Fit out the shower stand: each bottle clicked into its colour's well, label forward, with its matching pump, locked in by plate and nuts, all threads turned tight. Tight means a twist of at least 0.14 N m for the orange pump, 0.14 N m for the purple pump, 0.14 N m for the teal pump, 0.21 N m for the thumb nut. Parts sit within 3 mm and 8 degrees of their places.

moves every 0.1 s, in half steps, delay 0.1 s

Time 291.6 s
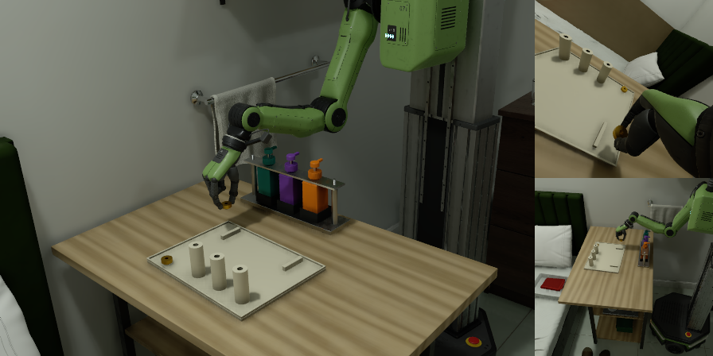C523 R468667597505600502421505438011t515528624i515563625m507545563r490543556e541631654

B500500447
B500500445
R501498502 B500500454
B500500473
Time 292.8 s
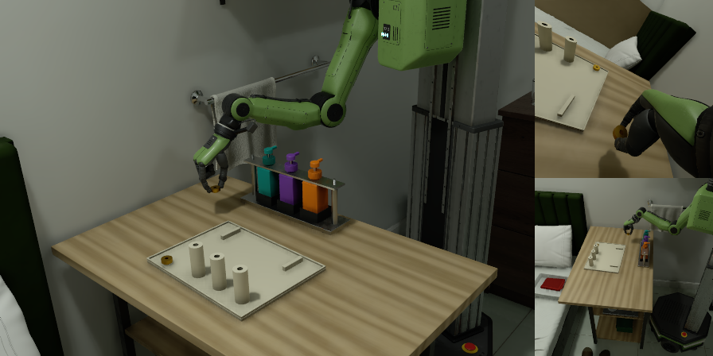C523 R460667622506600501412505453011t514529624i517564626m507545563r490543556e542631666

hold
R511488511500502500500
R522476523500504500500
R539458538498506501500
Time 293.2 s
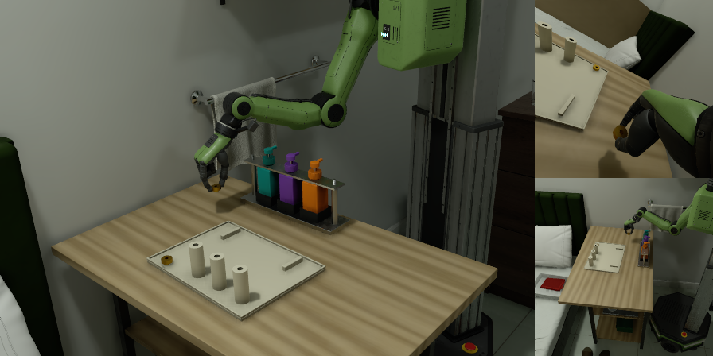C523 R461666623505600501412505454010t514529624i517564626m507545563r490543556e542632667

R555444551499508503500
R568436561499512503500
R574436565498514501500t504520494
R572446568498516501500
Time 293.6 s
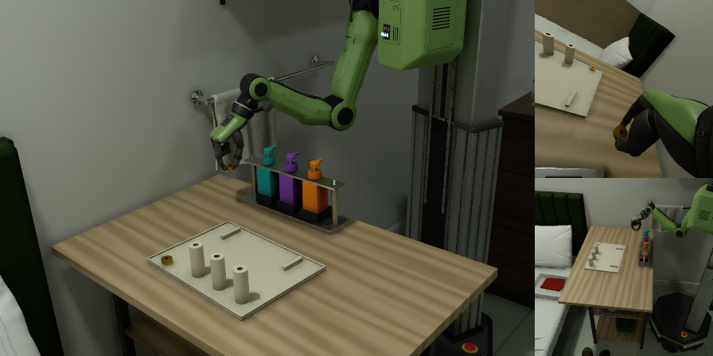C523 R473655634504600499409503460010t513529624i517564626m507545563r490543556e550636673

R567462566500516500500
R553486552502512499500
R535504538
R516508519504502499500
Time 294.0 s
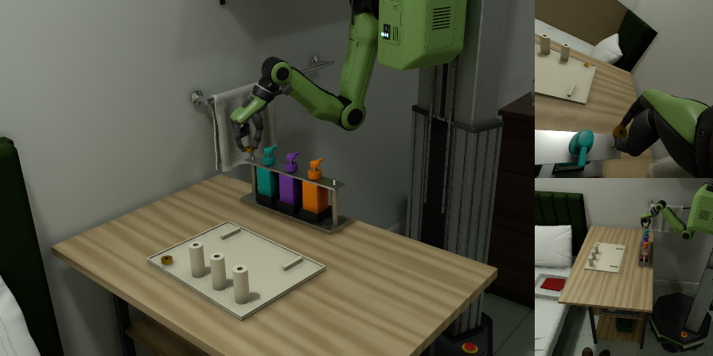C523 R485648646503600499405502468011t515529624i517564626m507545563r490543556e559640683

hold
hold
Rt504521493i502479492
R500500500
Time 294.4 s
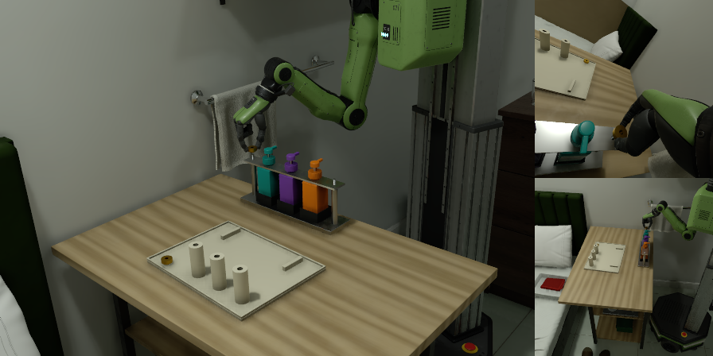C523 R486649648503600500405503469011t515529624i517563626m507545563r490543556e561640685

hold
hold
R500502500499500503500
R503504501
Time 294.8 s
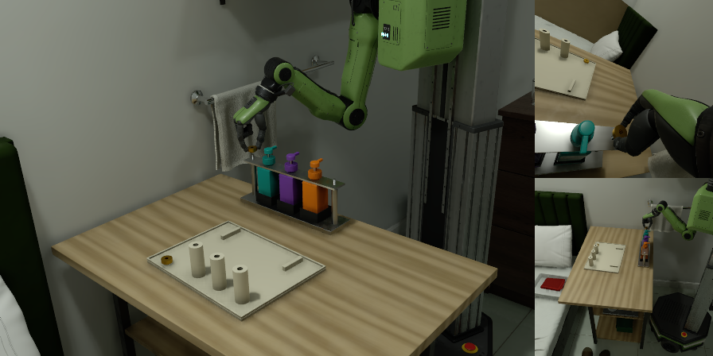C523 R486649648503600500405503469011t517529624i516563626m507545563r490543556e561640685

R503506501500498504500
hold
R500502500
hold
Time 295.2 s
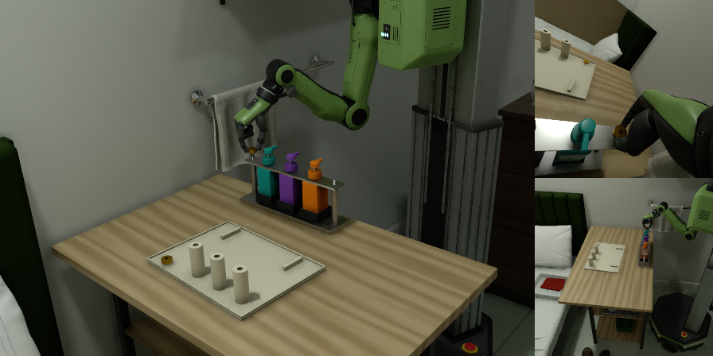C523 R486650648501600499405501468011t517529624i516563626m507545563r490543556e563641686

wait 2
R500502500t501521493
R500504500501498502500
R500508500
R500510500
R500508500
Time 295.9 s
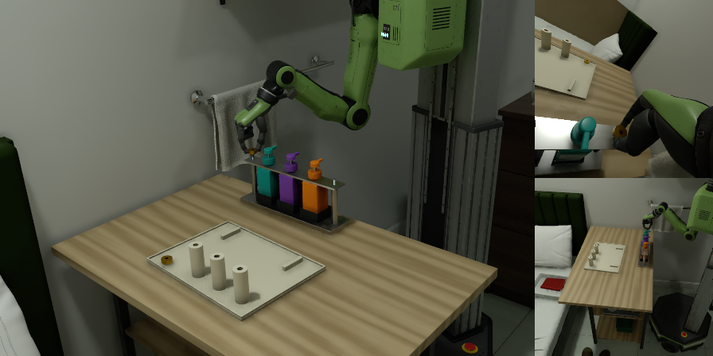C523 R486651648500600500406500467011t516529624i516564626m507545563r490543556e564641687

R500506500
hold
hold
hold
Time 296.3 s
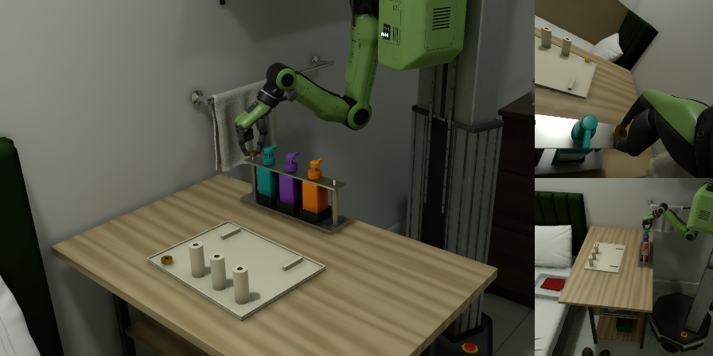C523 R486653648500600500406500467011t516529624i516564626m507545563r490543556e564641687

R500502500503496501500
R502504499505492502500
R501508497505490502500t500521494
R501508497505490502500
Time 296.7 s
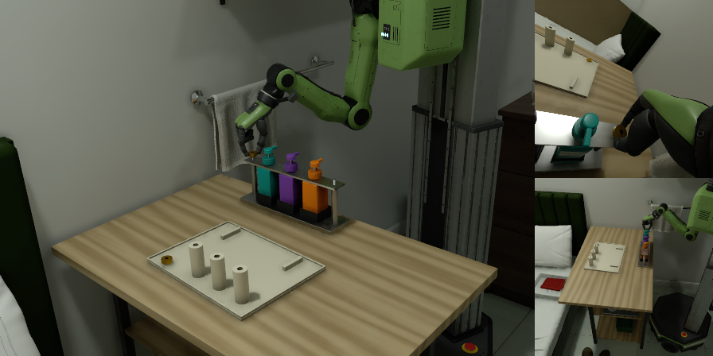C523 R486653648499600502407500463011t516529624i516564626m507545563r490543556e565641687

R500508500
hold
R501504502
Rt501519494
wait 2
Rt500510498i501490497
Rt499500500i500499500
Rt500498500i500501500
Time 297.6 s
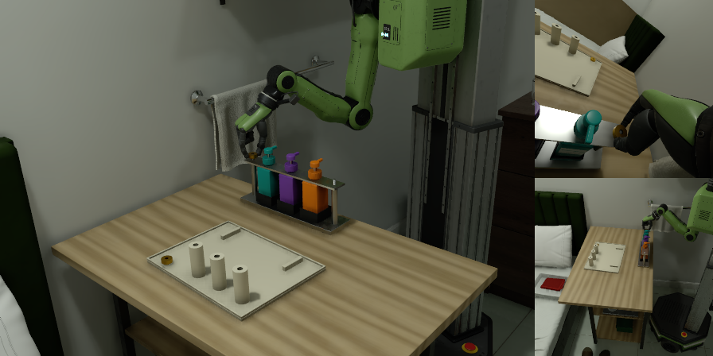C523 R486654648498600504408500460011t516528624i516564626m507545563r490543556e565641687

Rt500497500i500502500
Rt500497500i500503500
Rt500497500i500503500
R500500500i500503500
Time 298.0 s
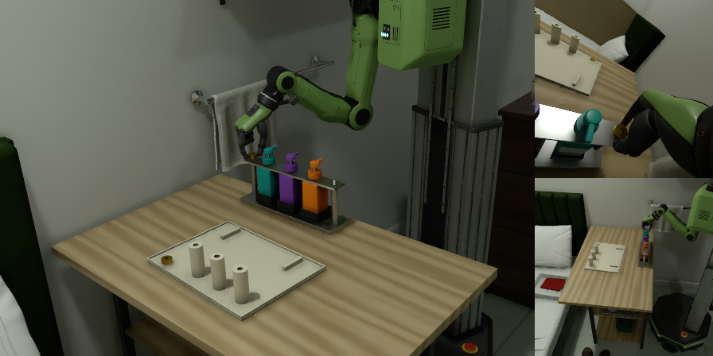C523 R486655648498600504408500460016t516525624i516567626m507545563r490543556e565641687

Rt500499500m500499504r500498504
Rm500498507r500499505
Rm500498508r500499505
Rm500500506r500499505
Rm500500502r500499505
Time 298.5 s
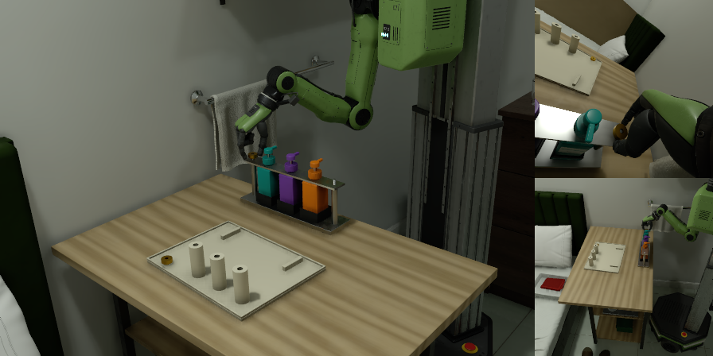C523 R486655648498600504408500460018t516524624i516570626m507543570r490542560e565641687

Rt499501500m500500502r500499504
Ri499499499m500500502
hold
R496498510500504500500
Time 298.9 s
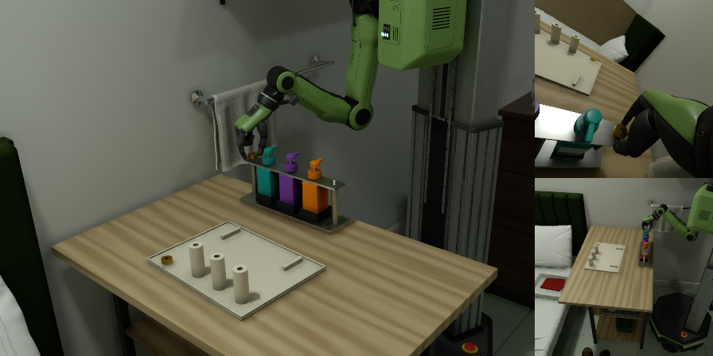C523 R486655648498600504408500460017t515524624i515569625m507543573r490541566e565641687

R490494528500514500500
R479492528500516500500
R467496509
R477500486497502499500
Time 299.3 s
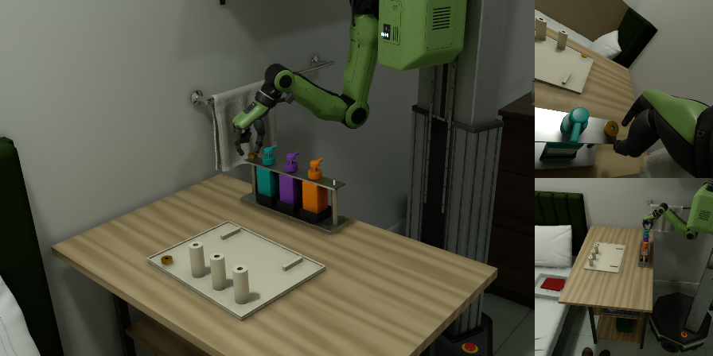C523 R484654652499600504405500468017t515525624i515569625m507543574r490541566e563641690

R510500470495496498500
R525498460492494497500
R514498449490494497500t504500500
R518498458490494497500t507503500
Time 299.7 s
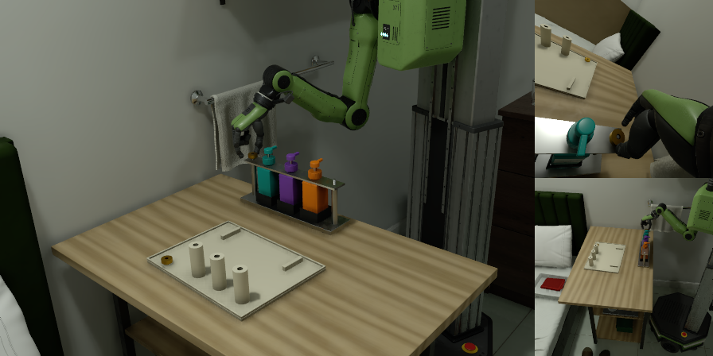C523 R485654646501600500406501465021t509520625i515569625m507543574r490541566e563641686

R547500488t508508499
R548502522500500500500
R510500537505504502500t500502500
R483498543508506503500t499499500
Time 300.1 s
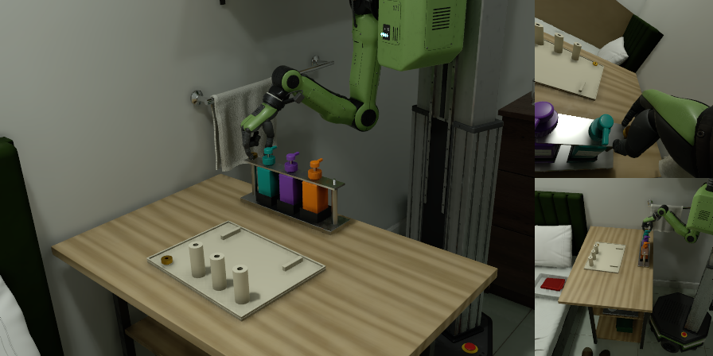C523 R491654645501600497407500464016t517525624i515570625m507543574r490541566e569642684

R487502553510508503500
R482502542510506503500t499499500
R452500509i500493499
R450498477500500500500i500498500
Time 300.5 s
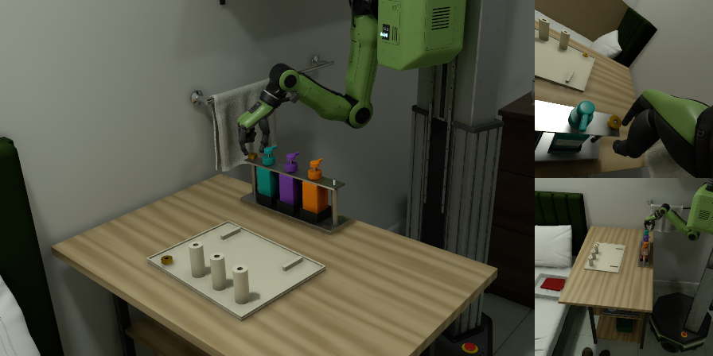C523 R487654653499600503405500468018t515524624i515570625m507543574r490541566e567641692

R490500463495498498500
R518502458492494497500i500501500
R514498449490494497500
R519498460490496497500t507504500
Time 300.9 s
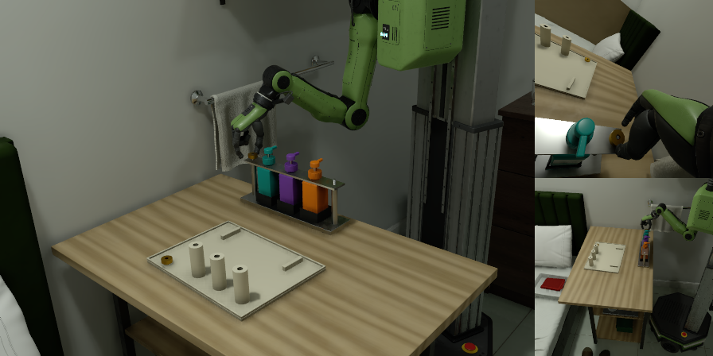C523 R484654646500600500406500465022t509519624i515569625m507543574r490541566e563641686

R547500488495498498500t508509500
R547502520500500500500
R510500537505504502500t500502500
R484498545509506505500t498499500
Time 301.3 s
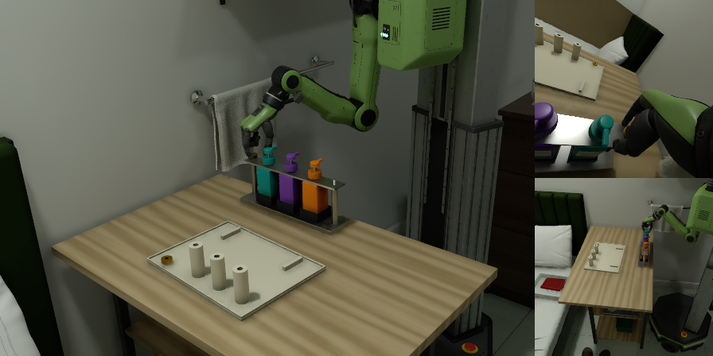C523 R491654645501600497407500464016t517526624i515570625m507543574r490541566e569642684

R487502553512506504500
R481502540510506503500t499499500i500494500
R454500508i500493500
R452498476500500500500i500498500
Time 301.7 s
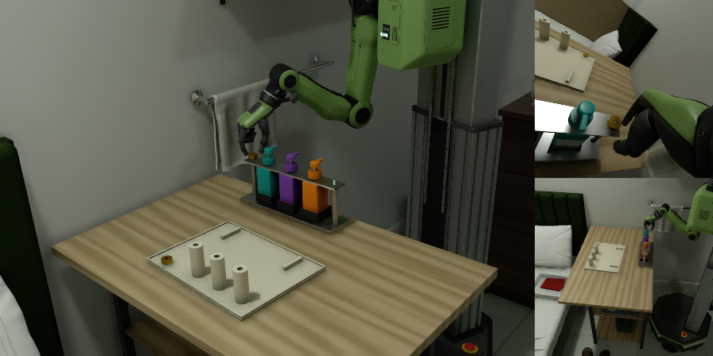C523 R487654653499600503405500468017t515525624i515570625m507543574r490541566e566641692

R488500464495496498500
R518502458492494497500i500501500
R515498451490494496500t505501500
R520498460490496497500t508504500
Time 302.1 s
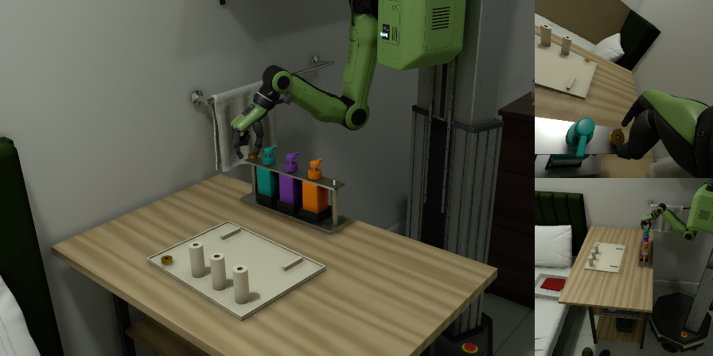C523 R484654646500600500406500465022t508519624i515569625m507543574r490541566e563641686

R545500488t509508500
R547502520500500500500
R510500537505504502500t500501500
R484500545508506503500
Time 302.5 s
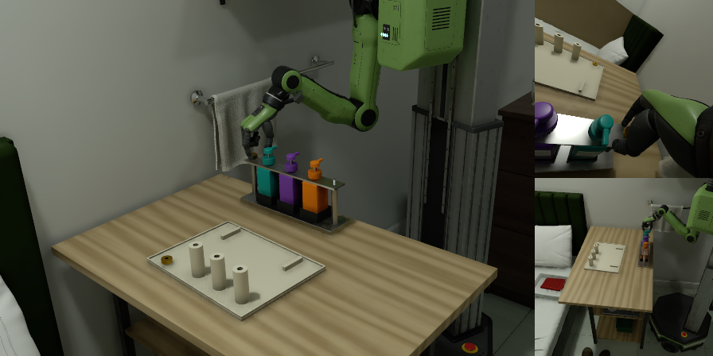C523 R491654645501600497407500464016t518525625i515570626m507543574r490541566e569642684

R487502553512508502500
R482502542510506503500t499499500i500494499
R452500509i500493499
R450498477500500500500t499500500i500498500
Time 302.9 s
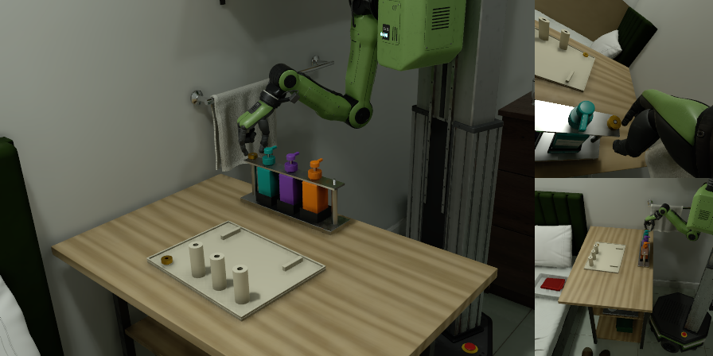C523 R487654653499600503405500468017t516524624i515570626m507543574r490541566e566641692

R490500463495496498500
R520502458492494497500i500501500
R514498449490494496500t504501500
R519498460490496497500t508504500
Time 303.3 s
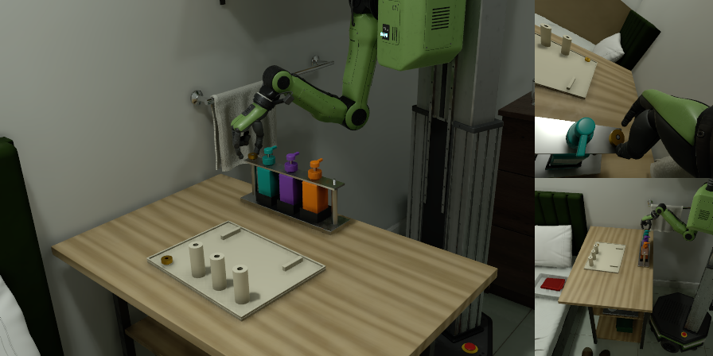C523 R484654646501600500406500465022t508519624i515569626m507543574r490541566e563641686

R545500488t508508500
R547502520500500500500t504507499
R510500537505504502500t500501500
R484498545508506503500
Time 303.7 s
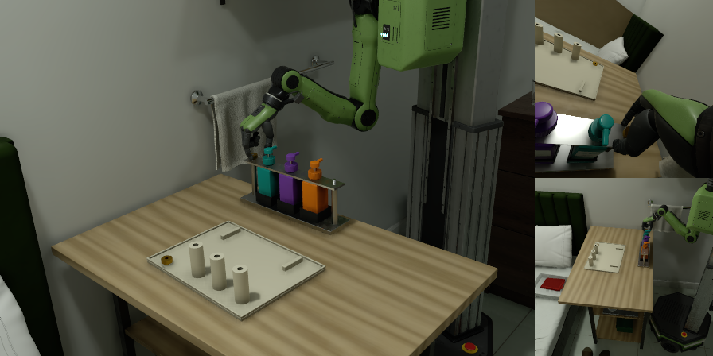C523 R491654645501600497407500464016t517526624i515570625m507543574r490541566e569642684

R487502553512508504500
R482502542t499499500i499494499
R454500508505504502500i500494499
R452498476500500500500i500498500
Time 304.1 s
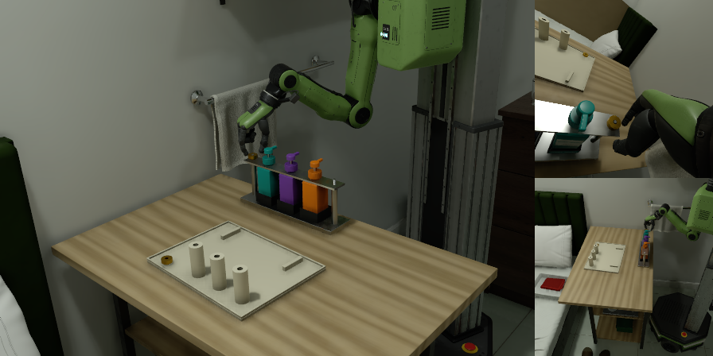C523 R487654653499600503405500468017t516525624i515570625m507543574r490541566e566641692

R487500462495496498500
R518502458492494497500i500501500
R514498449490494497500
R520498460490496497500t509505500
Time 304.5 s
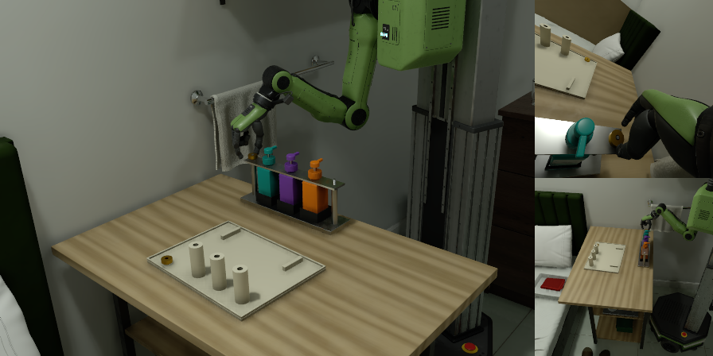C523 R484654646500600500406500465022t508519624i515569625m507543574r490541566e563641686

R547500488495498498500t509509499
R547502520500500500500t504507499
R511500539505504502500t500501500
R484500545508506503500t498499500
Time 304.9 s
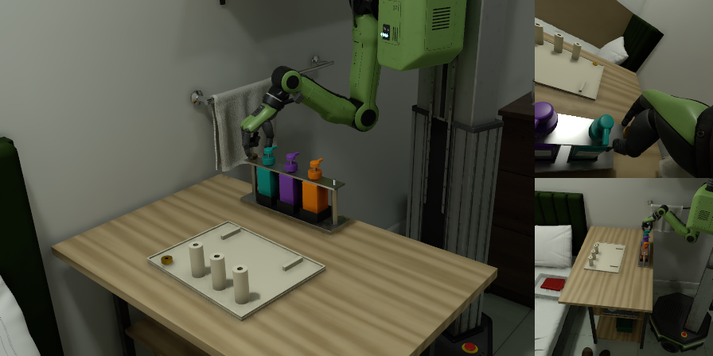C523 R491654645501600497407500464016t517526624i515570625m507543574r490541566e569642684

R487502553512506504500i499497500
R493504542509506501500
R483500511503502501500i500493499
R478498478497500499500i500498500
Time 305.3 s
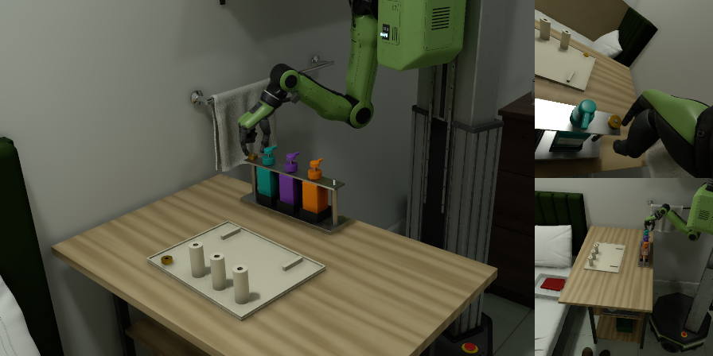C523 R488654653499600503405500468017t515525624i515570626m507543574r490541566e567641692

R488500466495496498500
R501500471i500501500
R506500487497498499500
hold
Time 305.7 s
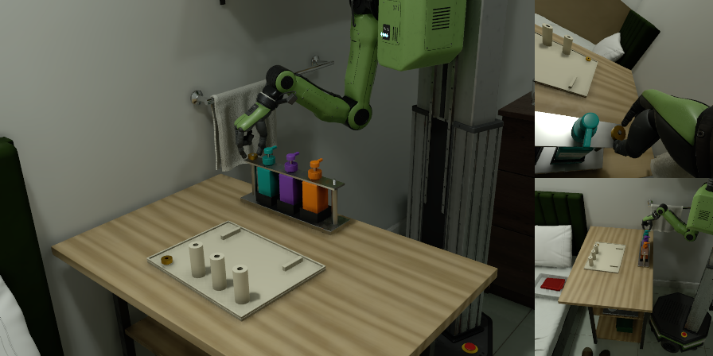C523 R486654648500600501406500466017t515524624i515569625m507543574r490541566e565641687

R500500500
hold
hold
hold
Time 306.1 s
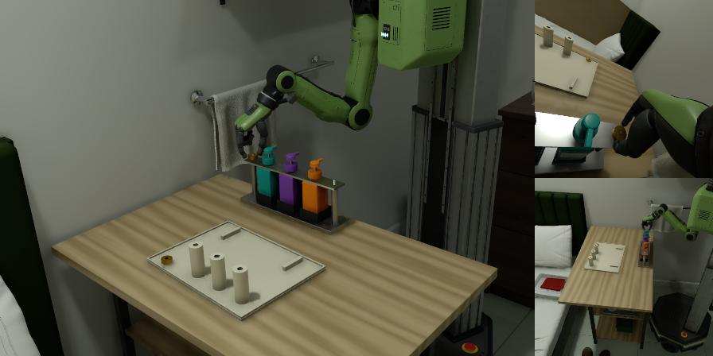C523 R486654648500600500406500466017t515525624i515569625m507543574r490541566e565641687

hold
hold
R493500520503502503500
R486500534508504503500
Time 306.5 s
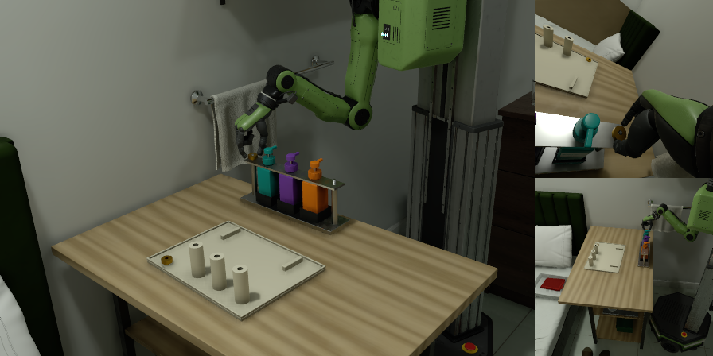C523 R486654648500600500406500466017t515525624i515569625m507543574r490541566e565641687

R473502524505504502500
R467502498
R490500476497498499500
R520498464492494497500
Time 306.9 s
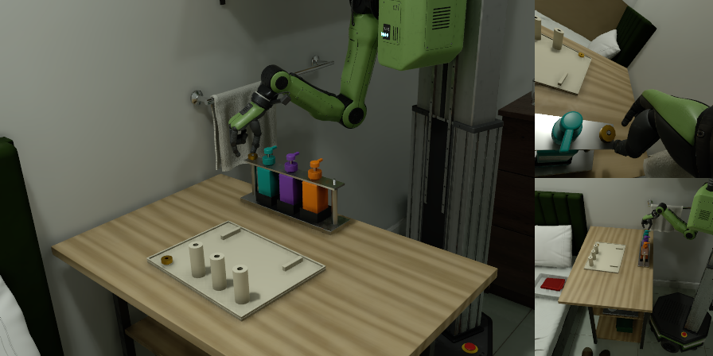C523 R481655651499600503405500468017t515525624i515569625m507543574r490541566e561641690

R523498454490494497500
R513498452490494497500t507501501
R530500473493496499500t509505501
R552500505t507508500
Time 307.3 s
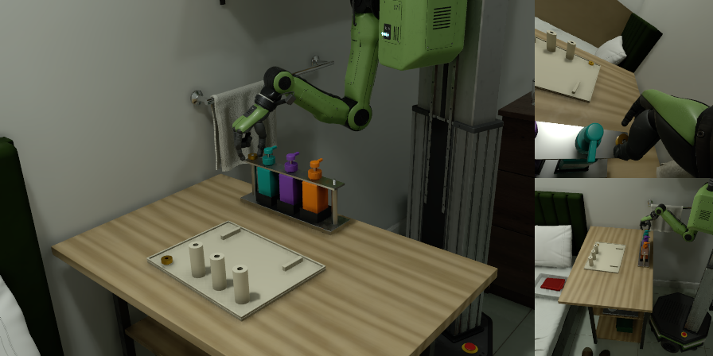C523 R485654643501600497407500464022t514519625i515569625m507543574r490541566e564641683

R532502532503502501500t502504500
R493498542507506501500t499501499
R482500546510506503500t497499500
R488502550510506503500t498499500
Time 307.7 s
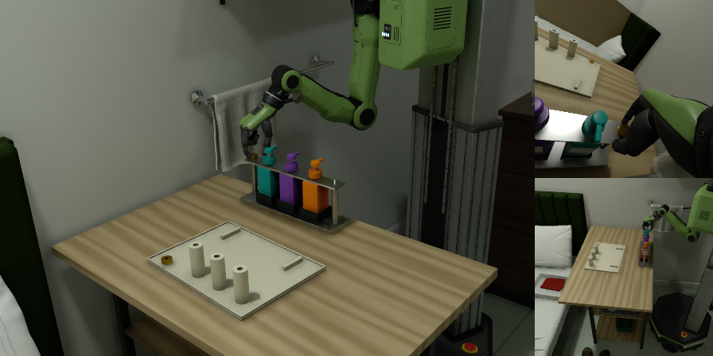C523 R489654648500600500406500466019t517525624i515574626m507543574r490541566e568642687

R470502527507504501500i500493499
R445498492i500496500
R466500468497498499500i500499500
R508502460492496497500
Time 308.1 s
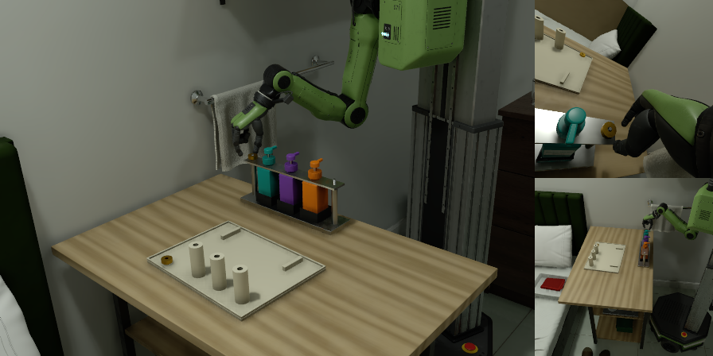C523 R482654651499600503405500468017t515524625i515569625m507543574r490541566e562641690

R521500455490494496500i500501500
R513498452490494497500
R532498472493496499500t511504500
R553500503t511508499
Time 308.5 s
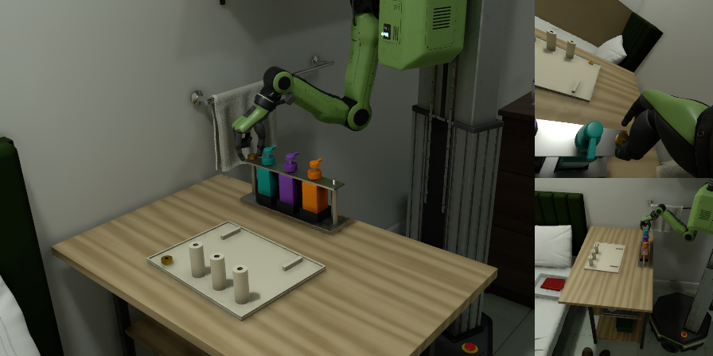C523 R485654643501600497407500464022t512519625i515569625m507543574r490541566e563641683

R532500530503502501500t503504499
R493498542508506503500t499501500
R481500549510508503500
R487502553510508503500t498499500
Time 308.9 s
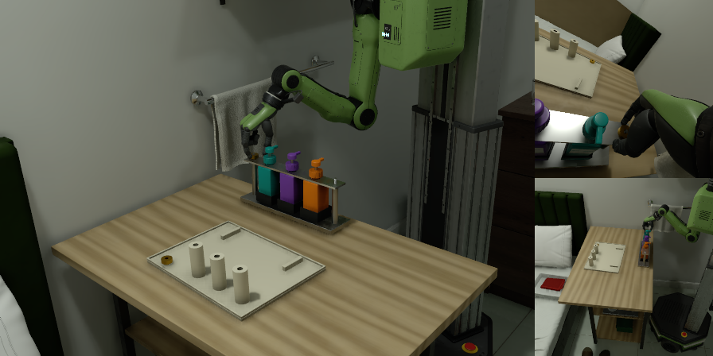C523 R489654648500600500406500465018t517525624i516573626m507543574r490541566e568642687

R470504527507504501500i499494499
R445498492
R465498467497498499500i500499500
R507500458492496497500
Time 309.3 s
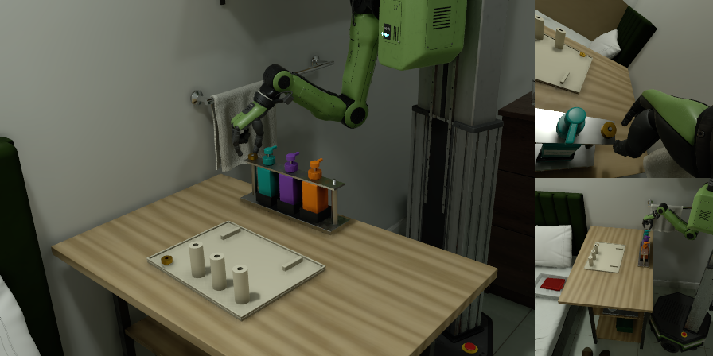C523 R482654651499600504405500468017t515524624i515570625m507543574r490541566e562641690

R521500455490494497500
R513498452490494497500t507502501
R532500472492496497500t513504501
R555504502t514508501
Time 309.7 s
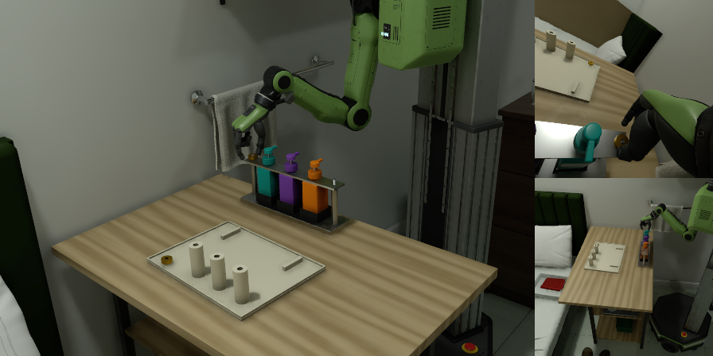C523 R485654643501600497407500464023t509518624i515570626m507543574r490541566e563641683

R533504530503502501500t505504500
R493500542506506504500t499501500
R481500549510508504500t497499500
R491502553510508503500t497499500
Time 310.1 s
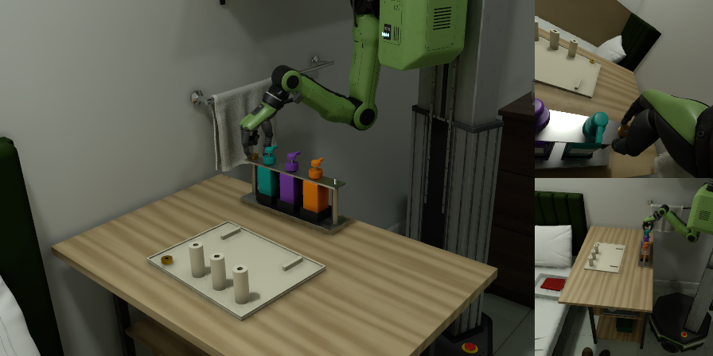C523 R489654648499600500406499465018t517525625i516573626m507543574r490541566e568642687

R490502528i499493499
R478498494500500500500
R482498471497496499500i500499500
R497500467497492499500
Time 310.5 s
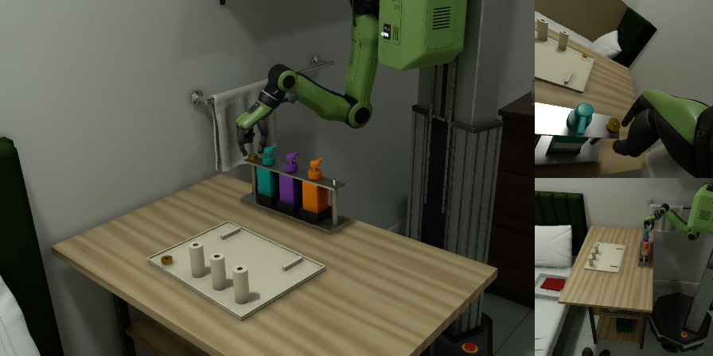C523 R486654652499600502405500467017t515524625i515569625m507543574r490541566e565641691

R508502477506478504500
R509502490520462512500
R507502495526452516500
R502502495526454516500
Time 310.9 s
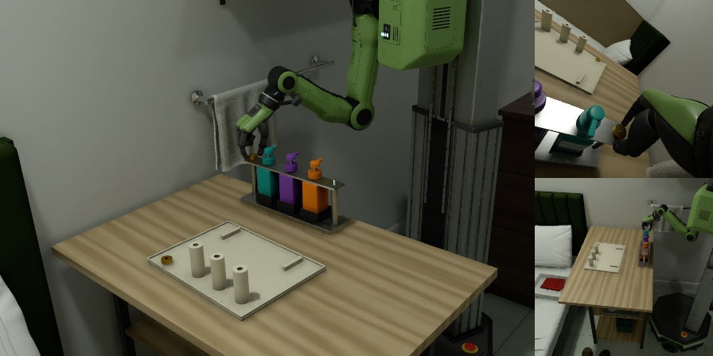C523 R487655648493599510414499450017t515524625i515569626m507543574r490541566e566641686

R500502496517472510500
R501500497506488504500
hold
R500500500
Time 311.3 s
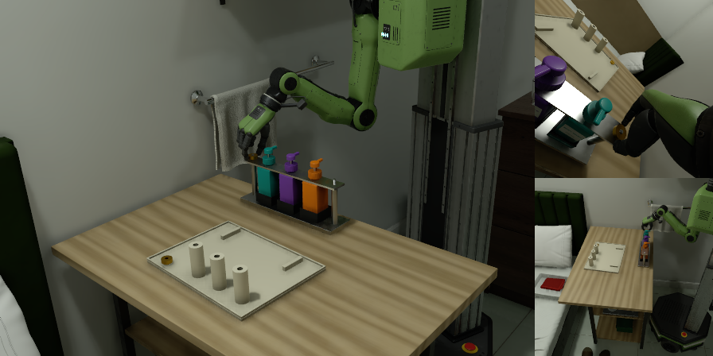C523 R487655647485597518424500435017t515524625i515569626m507543574r490541566e568642685

hold
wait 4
Rt500505500i500495500
Rt500506500i500494500
Rt500502500i500498500
